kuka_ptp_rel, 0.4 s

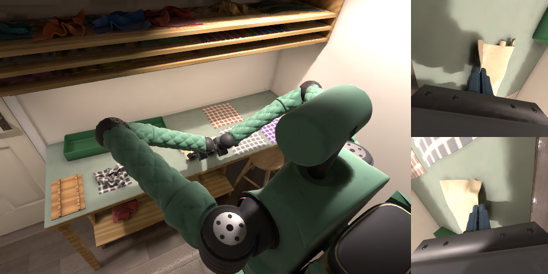R joints 87 44 -120 121 35 -67 15, 695 -173 42, 52 -5 -85, -84 12 -53, 2. L joints 92 18 -124 109 43 -63 15, 725 -55 43, 53 -4 -85, 84 -11 53, 2. Torso joints 702. Base. Camera -77 426 1045, 61 -41 -68, -52 -85 4

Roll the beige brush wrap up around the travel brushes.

R: PTP_REL {A1 -0.92, A2 0.02, A3 -0.14, A4 0.59, A5 -1.23, A6 -0.54, A7 0.88}
R: GRIP(5.9)
L: PTP_REL {A1 -0.70, A2 0.06, A3 -0.19, A4 0.63, A5 -1.07, A6 -0.58, A7 0.86}
L: GRIP(6.1)
